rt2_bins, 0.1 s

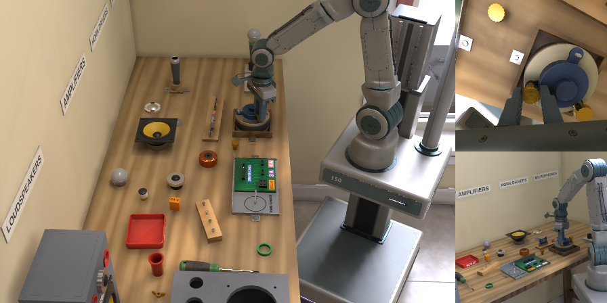R 156 -359 84, 0 -1 -100, -56 -83 0, 23. Base. Camera 1470 295 1153, -66 -39 -64, -51 86 0

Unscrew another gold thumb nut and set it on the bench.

0 128 128 128 128 129 170 255 128 128 128
